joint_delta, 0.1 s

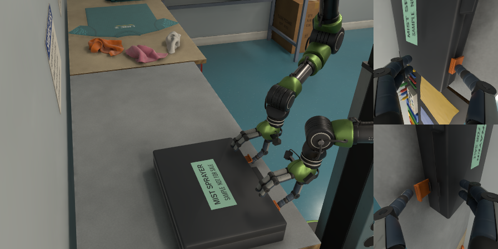R joints -38 -28 106 -3 -73 36, 332 -100 58, 71 4 -70, 70 4 71, 92, tips 0 -55 146, 12 54 147, -12 54 147. L joints -23 -32 114 -2 -78 27, 343 161 96, 70 4 -71, -71 -4 -71, 85, tips 0 48 146, 12 -54 147, -12 -54 147. Torso joints 782. Base. Camera 758 881 884, -18 -81 -56, -98 21 0

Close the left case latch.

R521516489501496478501t500500500i500500500m500500501 L484487508498505516502t500502500i500500500m500500500 B500500500
